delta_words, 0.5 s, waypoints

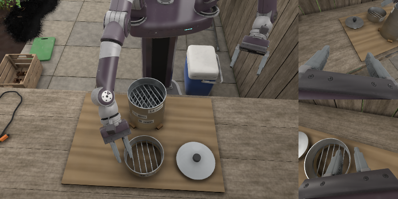R -83 724 272, 30 69 -65, -90 -1 -43, 32. L 393 619 600, -36 57 -74, -84 14 52, 94. Camera 826, 1 81 58, 100 -1 0

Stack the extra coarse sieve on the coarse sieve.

R right 5 down 36 near 8 L right 0 tipaway 0
